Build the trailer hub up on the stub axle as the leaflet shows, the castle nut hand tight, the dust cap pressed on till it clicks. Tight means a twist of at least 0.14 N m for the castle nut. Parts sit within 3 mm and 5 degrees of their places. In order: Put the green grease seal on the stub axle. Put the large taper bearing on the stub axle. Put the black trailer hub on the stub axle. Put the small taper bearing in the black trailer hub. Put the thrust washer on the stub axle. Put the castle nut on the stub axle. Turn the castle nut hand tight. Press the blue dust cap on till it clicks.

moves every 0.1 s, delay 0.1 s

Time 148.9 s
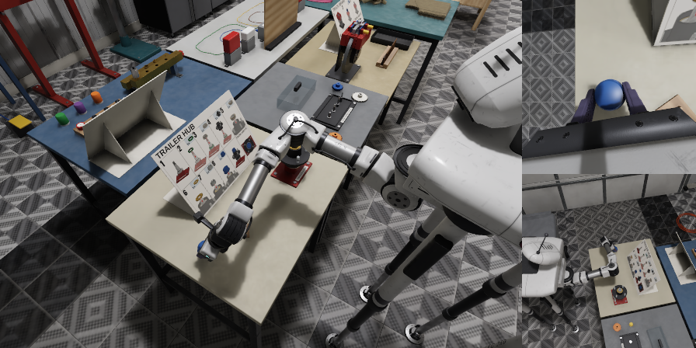C550 R449724354453587517535500594048e521652421

R527461533
R532466538
R534471541
R535475543
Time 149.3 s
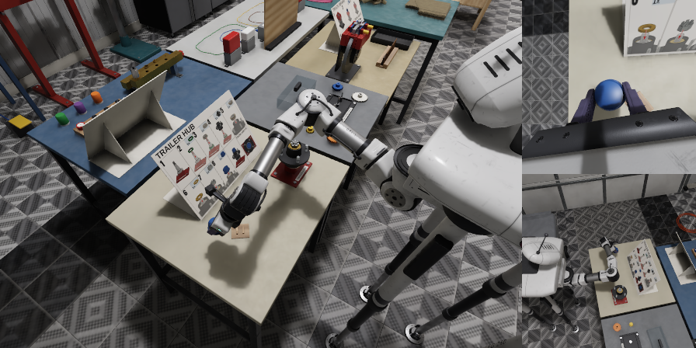C550 R459707367453586517535500594048e534641434

R536478544
R537480544e552505534
R537482545e555510532
R536483546e560506527
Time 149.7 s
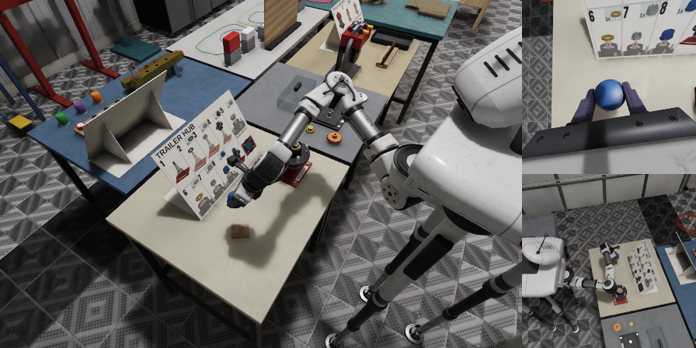C550 R472698383453586517535500594048e556638449

R537484545
R538485545
R538487546
R538489547
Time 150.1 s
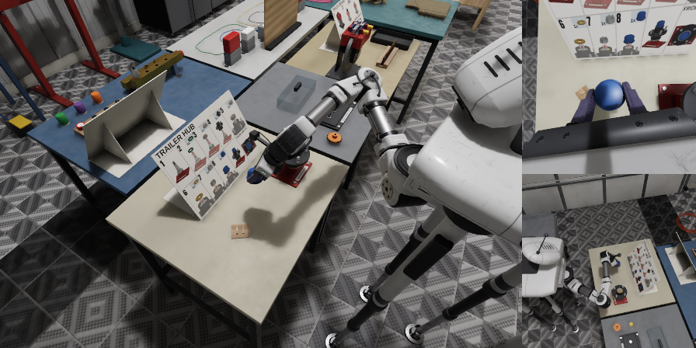C550 R489690405453586517535500594048e582640458

R538490546
R538490546e565508494
R538492547e563509489
R538495547
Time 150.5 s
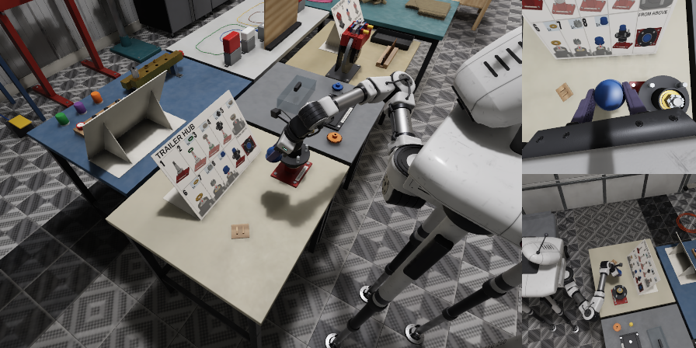C550 R503686422453586517535501594048e611644460

R536499544
R532503539500500499500
R525508530
R515512518
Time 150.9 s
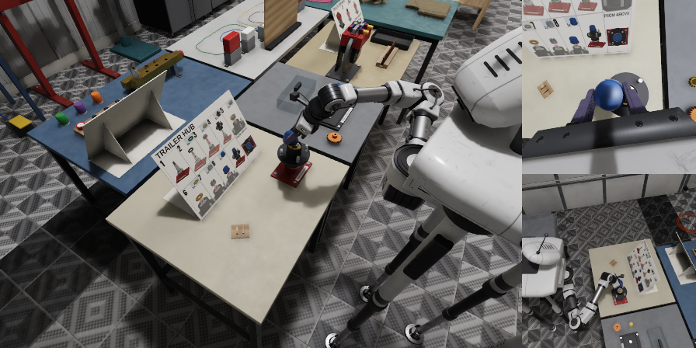C550 R520684444453586517535500594048e634652454

R507511508
hold
hold
hold
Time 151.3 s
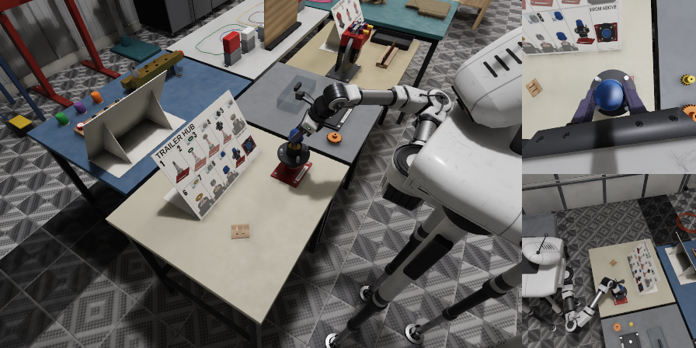C550 R524688449453587517535500594048e639656452

hold
R499505500
R498509500
R498511499
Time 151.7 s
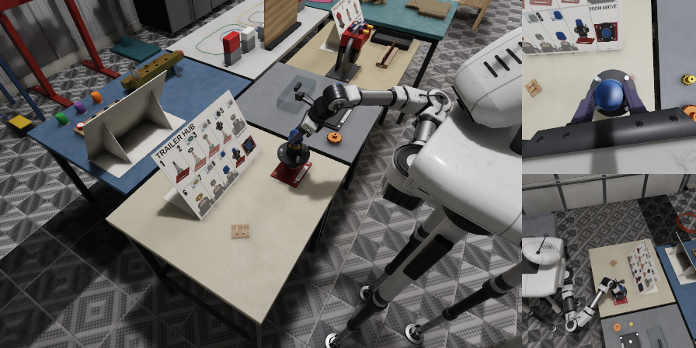C550 R524689448453587517535500594048e639657452

R499511499
R500510500
R501509501
R501508500
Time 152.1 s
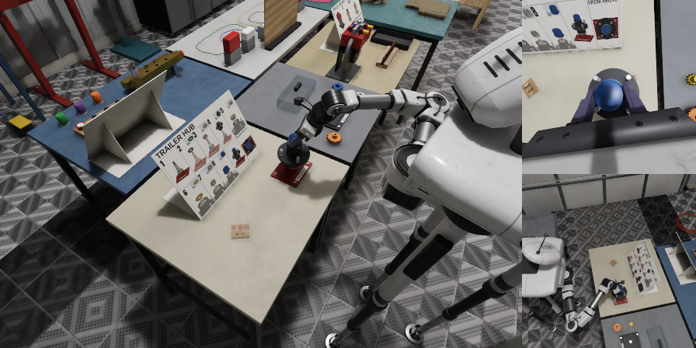C550 R523694448453587517535500594048e639659452

R500508500
hold
hold
hold
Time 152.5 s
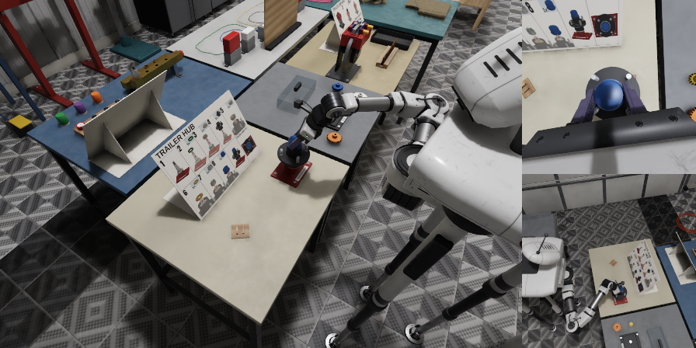C550 R524697448453587517535500594048e640660452

R500503500
R500506500
R500509500
R500512500
hold
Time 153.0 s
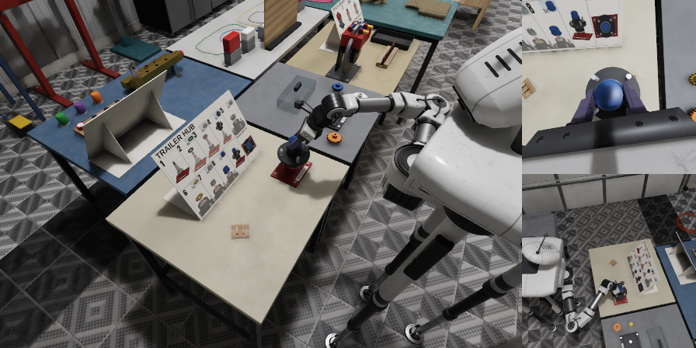C550 R524697448452586518535500594048e640661452

hold
R500508500
R500504500
R500500500
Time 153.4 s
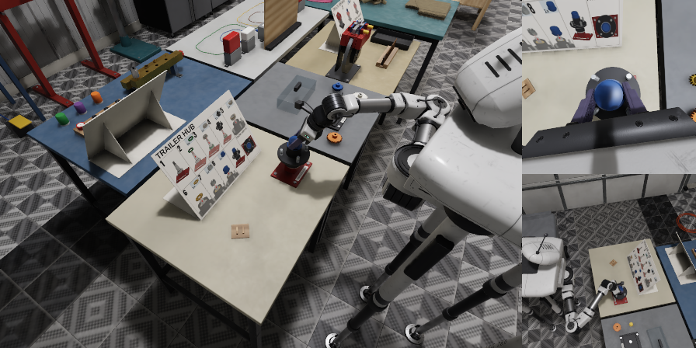C550 R524697448452586518534500594048e640661452

R500497500
hold
R500496500
hold
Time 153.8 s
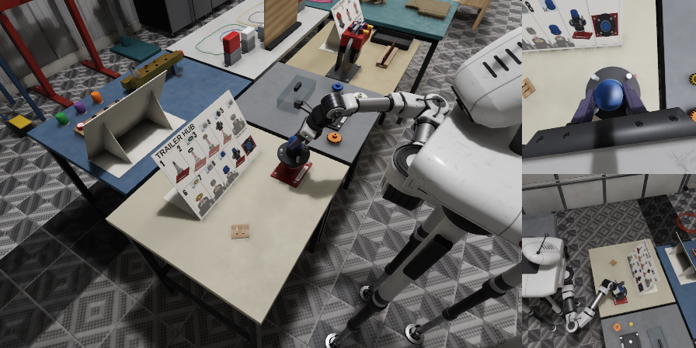C550 R524697448453587517534500594047e640661452

hold
R500498500
R500500500501500500525
hold
hold
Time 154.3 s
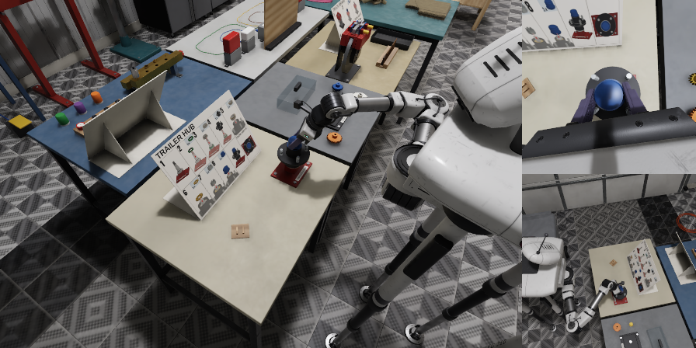C550 R524697448453587517535500594047e640660452

hold
hold
hold
R501499499
R504493498
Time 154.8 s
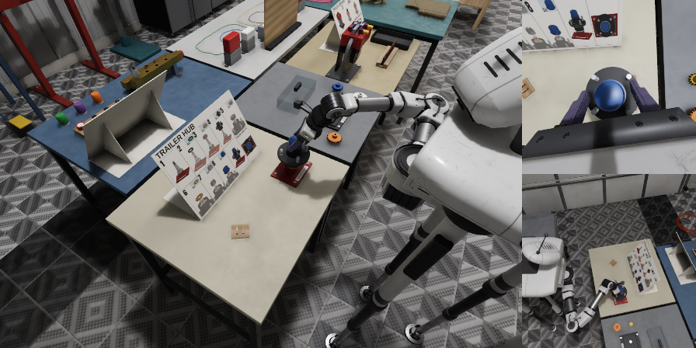C550 R523697448453587518535500594072e640660452

R508485497
R513475495
R517467494
R518461493
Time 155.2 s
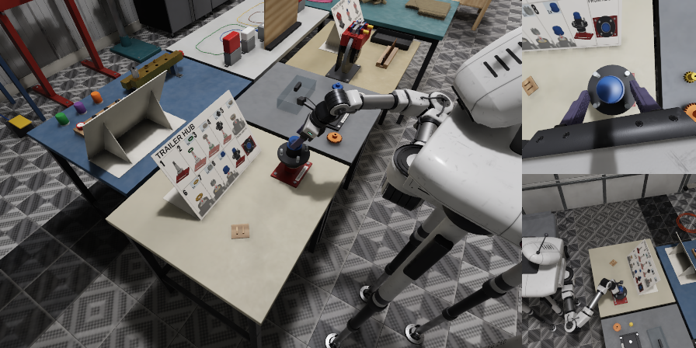C550 R526692447453587518535500594072e642657451

R517457493
R516457493
R514460494
R511470495
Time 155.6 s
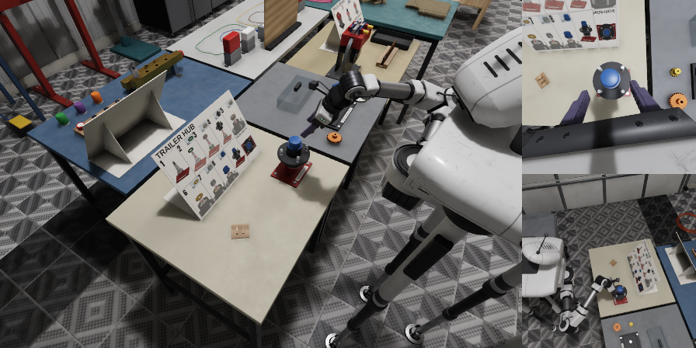C550 R534673444453587518535499594072e647650446

R507480497
R503490499
hold
hold
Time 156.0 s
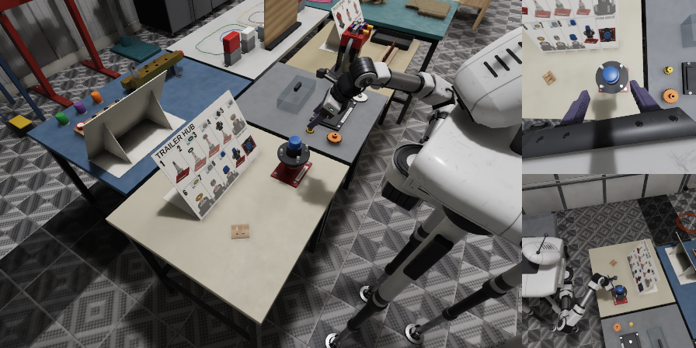C550 R538664443453587518535499594072e648646445

hold
hold
hold
hold
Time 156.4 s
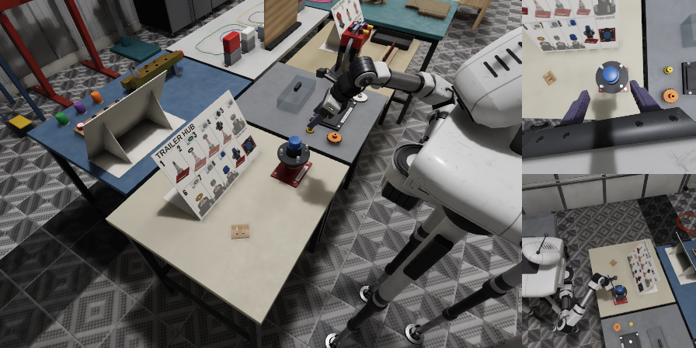C550 R538663443453587518535499594072e648646445

hold
hold
hold
hold
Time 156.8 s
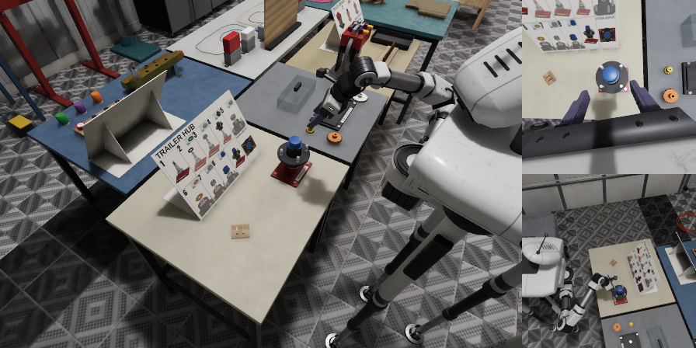C550 R538664443453587518535500594072e648646445

done
